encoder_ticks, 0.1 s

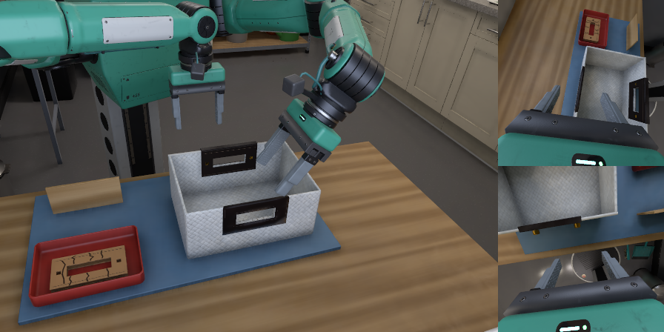R joints 113 30 -96 123 -74 84 -68, 424 -65 156, 5 -2 -100, -35 -94 0, 80. L joints 104 6 -102 54 -40 75 -70, 694 -89 185, -20 -54 -82, -93 36 -1, 80. Torso joints 542. Camera 1080 -487 590, -61 54 -58, 63 77 5
3335,2385,950,3453,1210,3009,1278,80,3230,2121,884,2659,1591,2906,1255,80,542

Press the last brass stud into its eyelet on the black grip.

3346,2383,962,3450,1231,3019,1279,80,3251,2119,896,2632,1599,2945,1255,80,542
